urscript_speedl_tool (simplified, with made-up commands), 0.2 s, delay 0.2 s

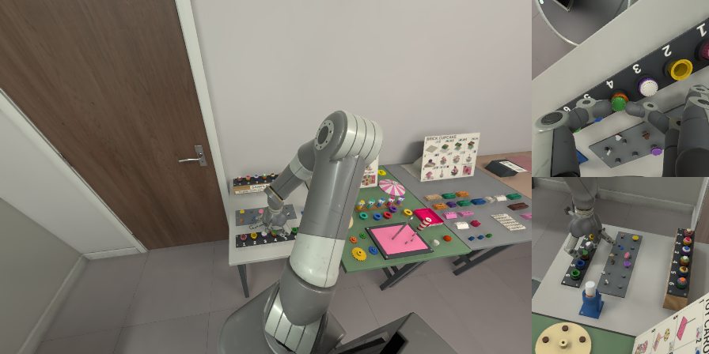R 43 790 492, 0 100 -1, -90 1 44, 18, tips 0 -24 158, 30 114 166, 0 17 160, -30 115 165. Camera 825, 0 66 75, 100 0 0

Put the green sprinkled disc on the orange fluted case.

speedl(in_tool([-0.001, 0.000, 0.003, 0.00, 0.00, 0.00]), a=5)
rq_move(227)
set_thumb([0.000, -0.010, 0.004])
set_index([0.000, -0.016, 0.017])
set_middle([0.000, 0.007, 0.003])
set_ring([0.000, -0.013, 0.012])
